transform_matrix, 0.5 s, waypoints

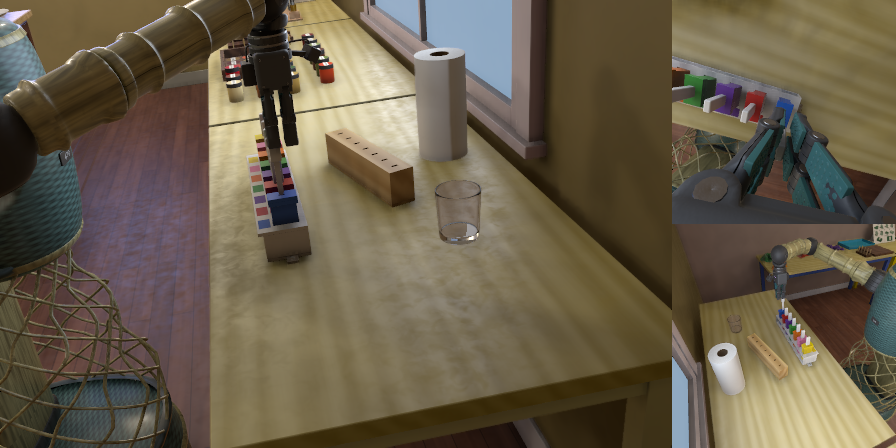R 686 -263 219, -1 0 -100, 15 -99 0, 10. Camera 802 -1383 604, -3 89 -45, 99 -2 -11
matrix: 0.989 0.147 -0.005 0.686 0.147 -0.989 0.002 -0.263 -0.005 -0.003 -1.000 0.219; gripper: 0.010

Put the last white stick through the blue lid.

matrix: 0.989 0.147 -0.004 0.685 0.147 -0.989 0.002 -0.263 -0.004 -0.002 -1.000 0.208; gripper: 0.008
